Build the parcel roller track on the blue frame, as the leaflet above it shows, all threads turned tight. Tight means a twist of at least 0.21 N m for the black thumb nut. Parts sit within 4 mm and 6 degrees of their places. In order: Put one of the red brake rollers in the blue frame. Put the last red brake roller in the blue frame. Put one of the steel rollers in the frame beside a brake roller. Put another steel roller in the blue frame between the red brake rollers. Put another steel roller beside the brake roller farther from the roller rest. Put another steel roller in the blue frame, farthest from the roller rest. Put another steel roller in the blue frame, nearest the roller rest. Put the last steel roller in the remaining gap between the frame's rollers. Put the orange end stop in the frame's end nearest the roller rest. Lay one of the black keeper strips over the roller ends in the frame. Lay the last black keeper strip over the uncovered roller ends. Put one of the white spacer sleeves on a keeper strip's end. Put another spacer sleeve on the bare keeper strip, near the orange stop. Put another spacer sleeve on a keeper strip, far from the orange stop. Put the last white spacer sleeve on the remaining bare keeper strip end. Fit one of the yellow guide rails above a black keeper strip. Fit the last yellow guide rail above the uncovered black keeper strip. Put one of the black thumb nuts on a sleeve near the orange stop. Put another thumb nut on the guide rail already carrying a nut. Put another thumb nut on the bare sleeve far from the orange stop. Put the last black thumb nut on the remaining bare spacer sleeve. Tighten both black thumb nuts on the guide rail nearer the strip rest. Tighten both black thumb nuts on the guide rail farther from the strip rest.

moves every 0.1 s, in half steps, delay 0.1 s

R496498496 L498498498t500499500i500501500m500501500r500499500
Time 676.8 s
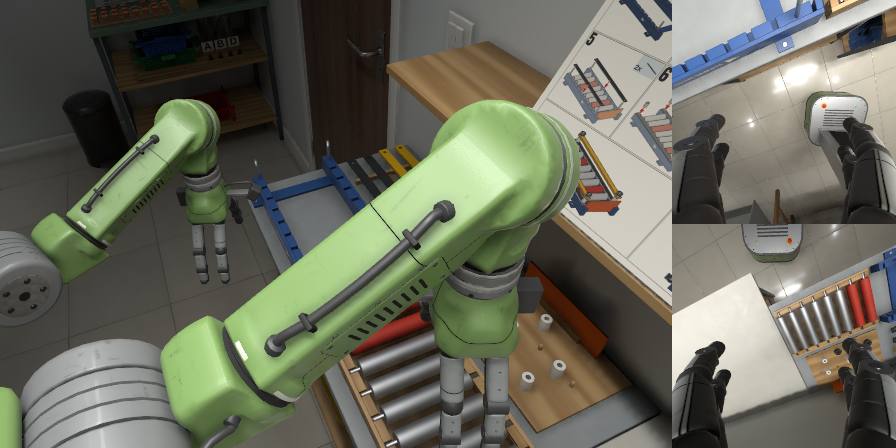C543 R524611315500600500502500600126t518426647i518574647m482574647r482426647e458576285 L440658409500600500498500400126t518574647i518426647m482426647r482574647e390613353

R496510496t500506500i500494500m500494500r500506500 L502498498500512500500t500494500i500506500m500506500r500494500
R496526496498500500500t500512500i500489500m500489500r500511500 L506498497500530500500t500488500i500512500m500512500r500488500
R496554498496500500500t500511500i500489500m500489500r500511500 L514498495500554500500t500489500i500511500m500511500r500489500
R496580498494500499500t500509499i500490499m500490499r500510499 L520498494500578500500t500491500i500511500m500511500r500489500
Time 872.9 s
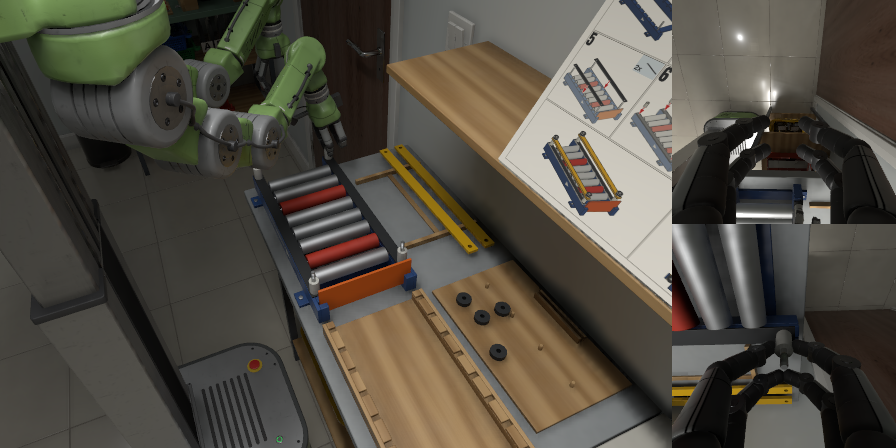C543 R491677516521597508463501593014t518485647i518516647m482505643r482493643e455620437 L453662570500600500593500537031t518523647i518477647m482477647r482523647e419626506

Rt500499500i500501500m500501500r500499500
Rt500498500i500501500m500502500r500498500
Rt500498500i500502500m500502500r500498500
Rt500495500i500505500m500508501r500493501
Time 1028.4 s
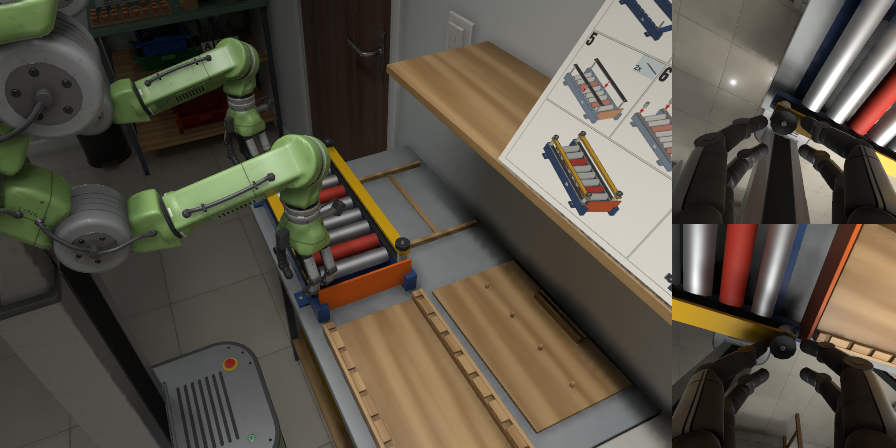C543 R478671401495600495566500425029t518478647i518523647m482523646r482477646e409614376 L440671493495600495574500433029t518522647i518477647m482477647r482523647e372614467

R494500505500548500500t500509497i500487496m500488496r500513496 L495500507500548500500t500490496i500514495m500514495r500486495
R493500511500592500500t500514494i500480492m500482493r500519493 L491498511500592500500t500485495i500520493m500520493r500480493
R496498516500612500500t500513496r500514495 L493498515500614500500t500486495
R498498518500618500500t501514495i500481493m500490497r500509497 L496498516500618500500t500486495i500520493m500509497r500491497
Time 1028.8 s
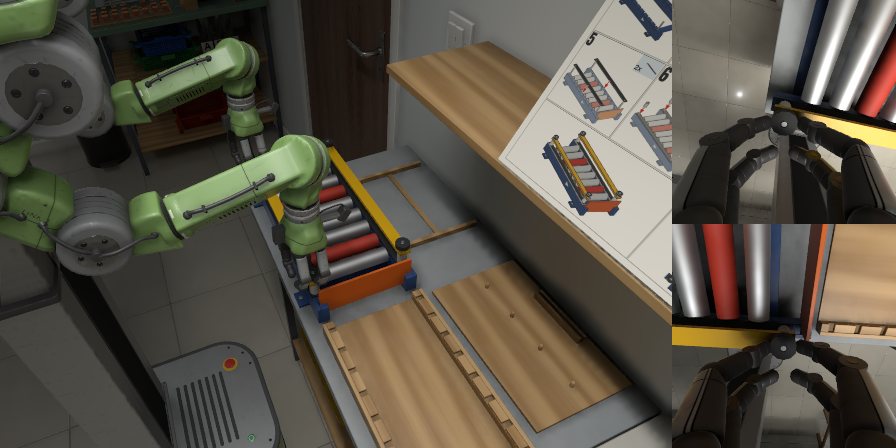C543 R477672403493600498525500403023t518480646i518519646m482508641r482492641e410617376 L439672495493600498536500407024t518520646i518480646m482493641r482507641e373617467

R501498516500618500500m500495499 L499498516500616500500e504530502
R505498516500616500500 L503498516500616500500
R507498513500616500500 L507498515500618500500
R511500511500616500500 L511500513500616500500
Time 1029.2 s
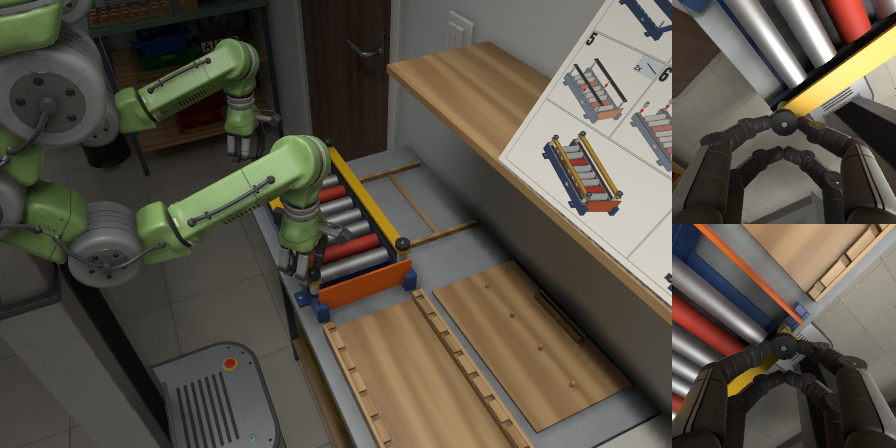C543 R477671407494600504441500419023t519481646i518520646m482506641r482494642e411624376 L439671499494600504450500413024t518520646i518480646m482494641r482506641e373623468

R513500509500618500500e504520502 L513498509500616500500
R514498505500618500500 L515498507500618500500
R516498501500618500500 L516498502500618500500
R516500497500616500500 L516498499500616500500
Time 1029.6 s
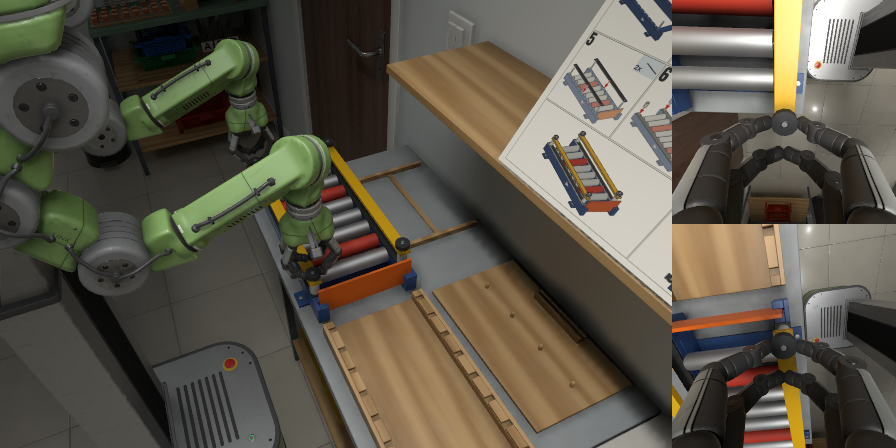C543 R481672408500600507400500495023t519481646i518519646m482506641r482494642e412630377 L443672501499600507401500484024t518520646i518480646m482494641r482506641e375629468

R513500493500616500500 L516500495500616500500
R513500491500618500500 L515500493500618500500
R511500487500618500500 L513498489500618500500
R507500485500618502500e504504502 L509498485498618500500
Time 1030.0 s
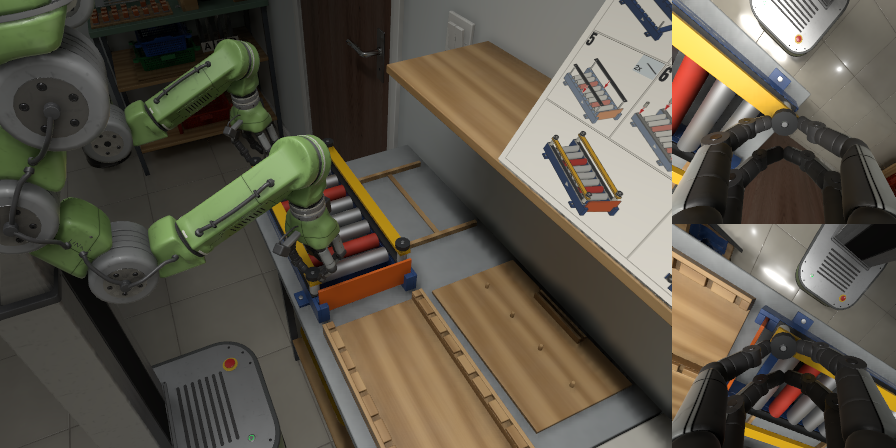C543 R484672407506600505433500574023t519481646i518519646m482506641r482494642e413634377 L446672500505600505425500566024t518520646i518480646m482494641r482506641e376633469

R504500484500616502500 L506498483500616500500
R500500482500616500500 L502498484500616500500
R496498482500616500500 L498498482500616500500
R493498485500616500500 L496500482500616500500
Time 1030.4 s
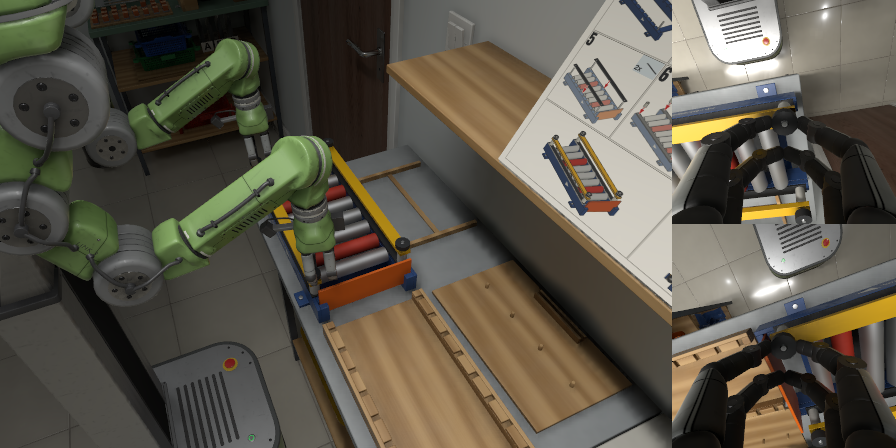C543 R486672403507600499514500599023t519481646i518519646m482506641r482494642e414636378 L448672496507600500504500600024t518520646i518480646m482494641r482506641e377636469

R489500487500618500500e498492500 L493500485500616500500e498488500
R487500487500618500500e494478497 L489498485500618500500e494476497
R483500492500616500500e494476497 L485500489500616500500e492476497
R481500494500616500500 L483500492500618500500
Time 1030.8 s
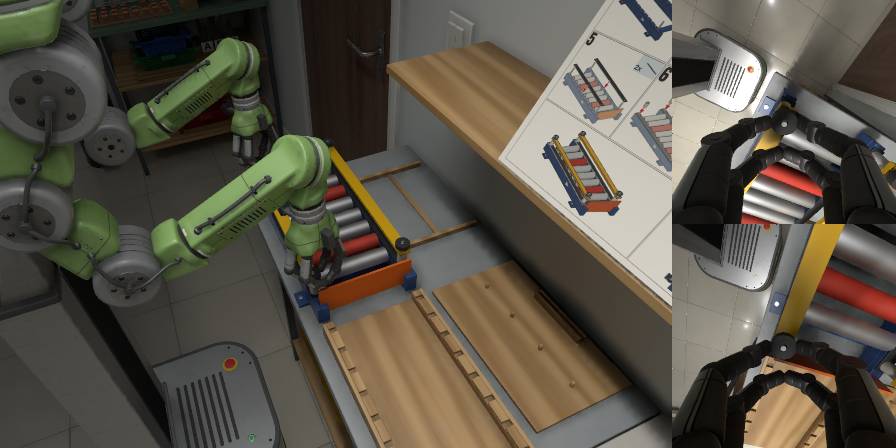C543 R483672400504600494586500551023t519481646i518519646m482506641r482494642e413633377 L446672493504600495580500560024t519520646i518480646m482494641r482506641e376632469

R482500498500616500500 L482498496500618500500
R482498502500608500500 L482498500500608500500
R488498501500568500500 L490498501500566500500
R496500500502524500500i501481493 L496498500500524500500
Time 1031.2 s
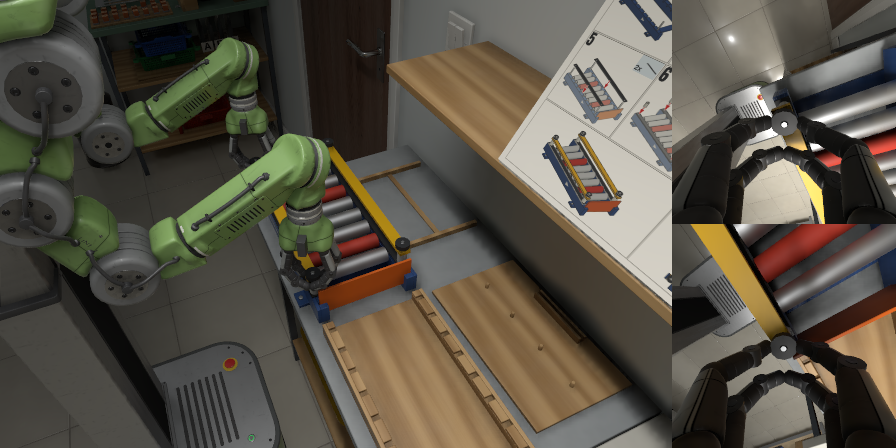C543 R480672400498600493596500473023t519481646i518519646m482506641r482494642e413634377 L443672492499600493599500484024t518520646i518480646m482494641r482506641e376633469

Ri501481493e498484500 Le498486500
R498498500500500500500t500514495i501481493
Ri501481493
Ri502480492
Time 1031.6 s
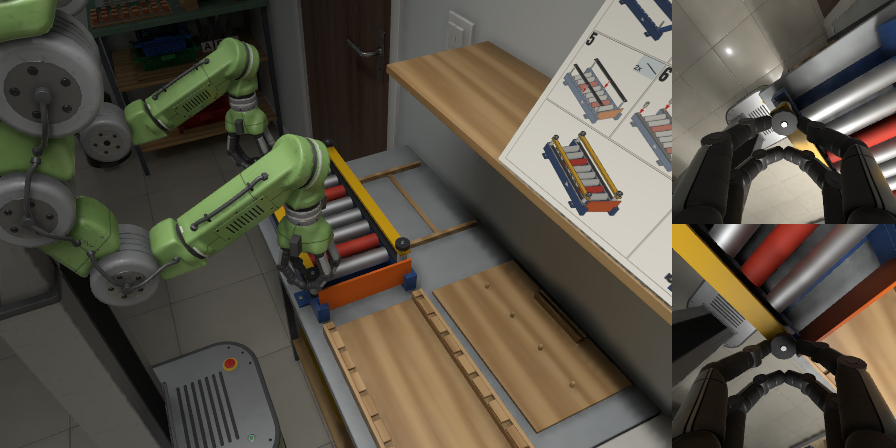C543 R480672400498600494595500468023t519481646i518519646m482506641r482494642e413634377 L442672492498600493598500479024t518520646i518480646m482494641r482506641e375631468

Rt500510497i501485495m500497499r500503499 Lt500490497i500515495m500503499r500497499
Rt500503499i500495499m500499500r500501500 Lt500496499i500505499m500501500r500499500
Rt500499500i500501500m500501500r500499500 Lt500501500i500499500m500499500r500501500
Ri500501500m500501500r500499500 Lt500501500i500499500m500499500r500501500
Rt500499500i500502500m500502500r500498500 Lt500502500i500499500m500498500r500502500
Rt500498500i500502500m500503500r500498500 Lt500502500i500498500m500498500r500502500
Rt500494500i500505500m500509501r500491501 Lt500505499i500495499m500491501r500509501
Rt500494500i500506500m500514503r500486503 Lt500505500i500494500m500486503r500514503
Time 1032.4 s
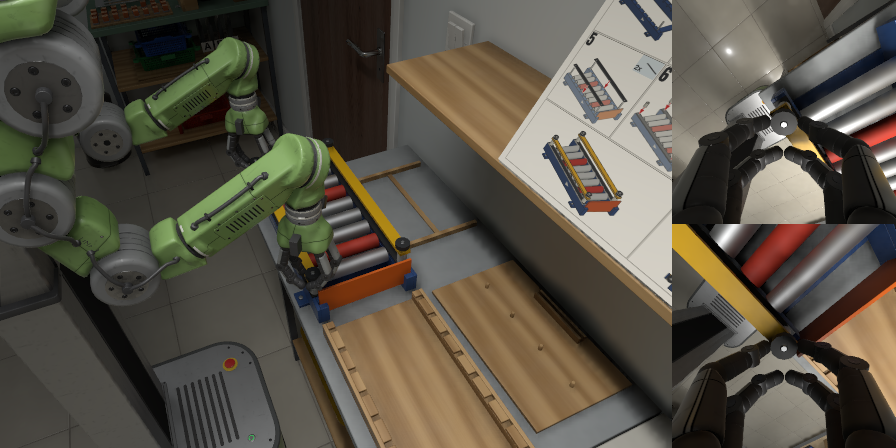C543 R480672400498600494595500469029t518478647i518523647m482510642r482491642e413634377 L443672492498600493598500479030t518523647i518477647m482491642r482509642e375631468

Rt500496500i500504500m500514504r500486504 Li500496500m500486504r500514504
Rm500510503r500489503 Li500499500m500489503r500511503
R500498500500492500500m500506502 L500500498500492500500
R506498499500450500500r500496501 L506500499500450500500m500496501r500504501
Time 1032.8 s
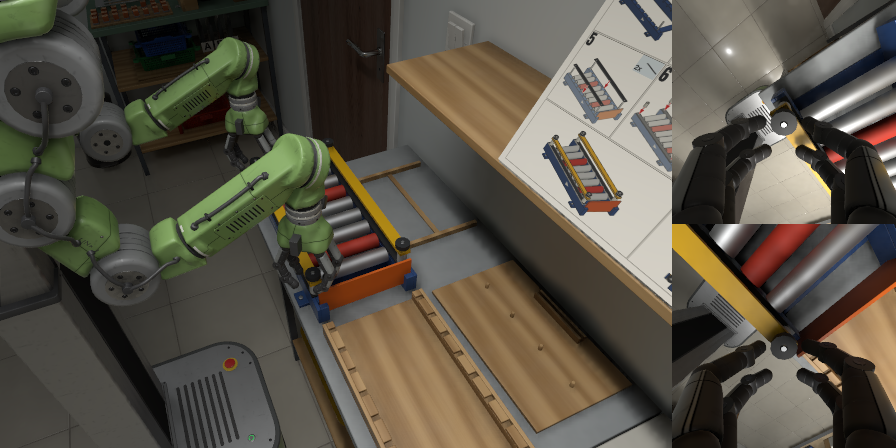C543 R480672400498600494595500469039t518473647i518528647m482524646r482476646e413634377 L443672492498600493598500480039t518527647i518472646m482476646r482524646e375631468

R512498499500406500500m500502500 L512498501500408500500
R514498501500388500500 L514496503500388500500
R514498503500384500500m500501500 L513496505500384500500
R513496507500384500500 L511496509500382500500
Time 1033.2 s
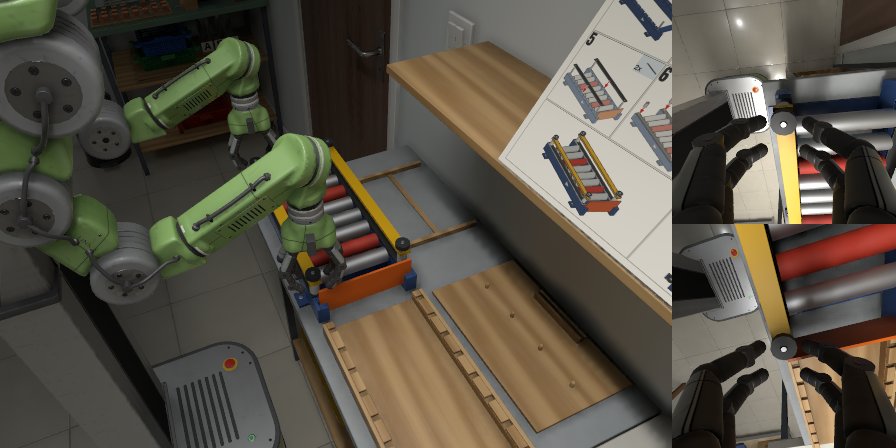C543 R483671400502600494593500537039t518473647i518528647m482527646r482473647e413633377 L446671493503600494588501547039t518527647i518473646m482473647r482527647e375628468

R511496511500384500500 L509498513502382500500
R507498513500382500500 L507498513502384500500
R505498516502382500500 L503498516500384500500
R501498516502384500500 L499498516500384498500
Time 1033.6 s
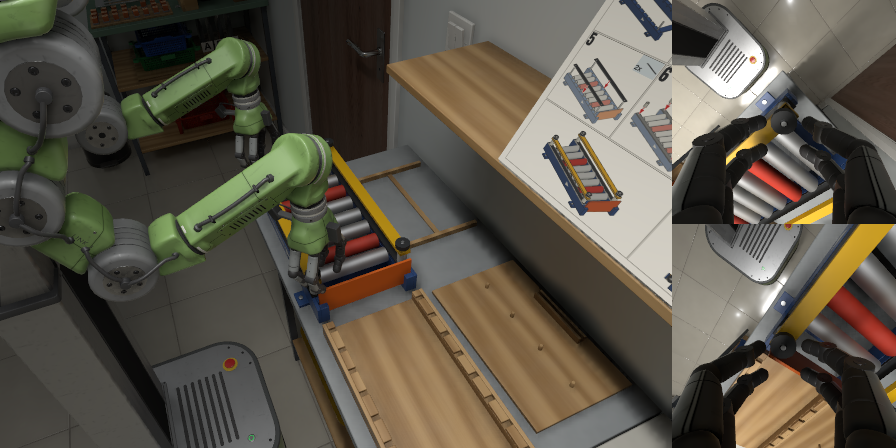C543 R485671403506600498530500595039t518473647i518528647m482527646r482473647e413631377 L448671496506600499520500598039t518527647i518473646m482473647r482527647e375625468

R498498516500384498500 L495498514500384498500
R493500515500384498500 L491498515500384500500
R489500513500384500500 L489500513500384500500
R487500511500384500500 L487500509500382500500
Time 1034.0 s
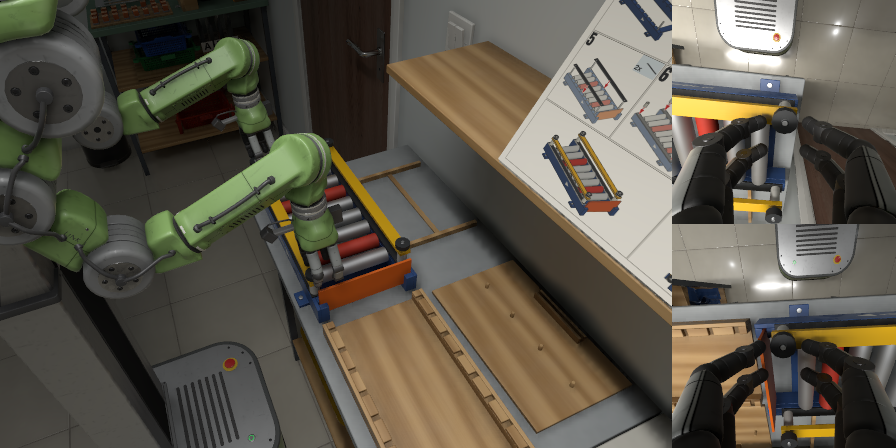C543 R485671406506600503446500584039t518473647i518528647m482527646r482473647e412628377 L447671500505600504437500578039t518527647i518473646m482473647r482527647e374622468

R485498509500384500500 L485498507500382500500
R482498506500384500500 L482498506500384500500
R482500502500382500500 L482500500500384500500
R482500500502384500500 L482500496500384500500
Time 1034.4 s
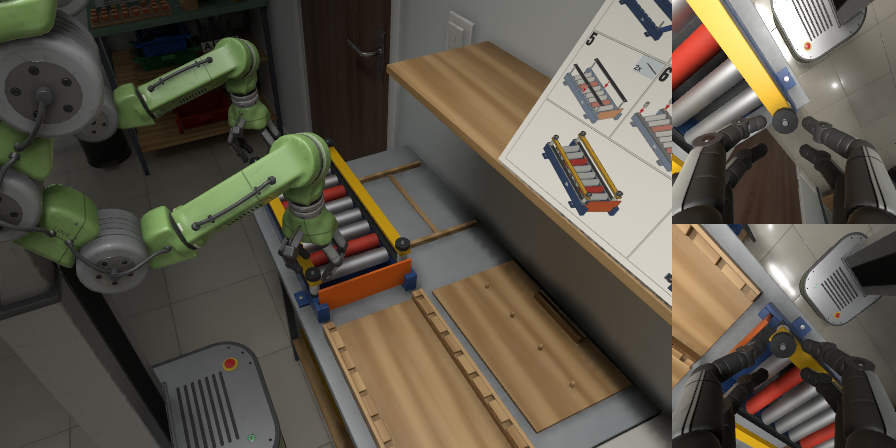C543 R481671408501600506401500511039t518473647i518528647m482527646r482473647e411624376 L444671501500600506400500500039t518527647i518473646m482473647r482527647e373617467

R482498496502384500500 L481498494500382500500
R485498491500384500500 L485498491500384500500
R487500487500382500500 L487500487500384500500
R489502485500382500500e494460499 L491500485500384500500e502520502
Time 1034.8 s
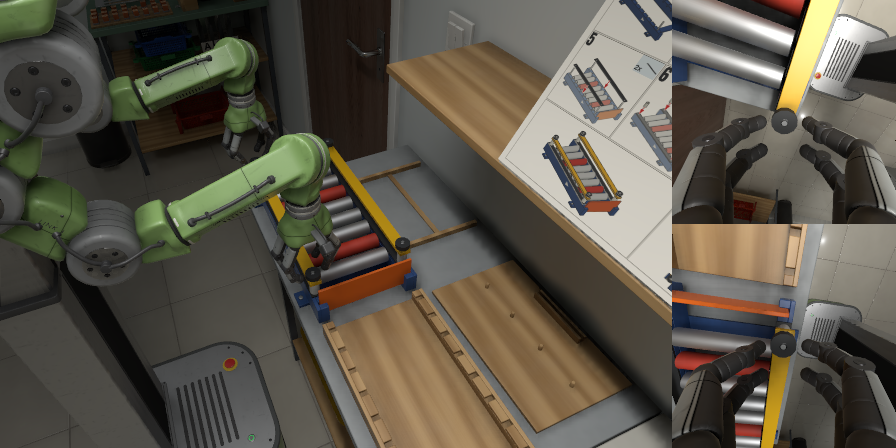C543 R478671407495600505429500430039t518473647i518528647m482527646r482473647e410619376 L440671499495600504437500423039t518527647i518473646m482473647r482527647e372611467

R493502485500384500500 L494502482500382500500
R497500484500384500500e498490498 L499502484500382500500e502510502
R500500482502382498500e498502498 L500502482500384502500e502506502
R502500484502382500500e498500500 L504500484500384502500e502502502
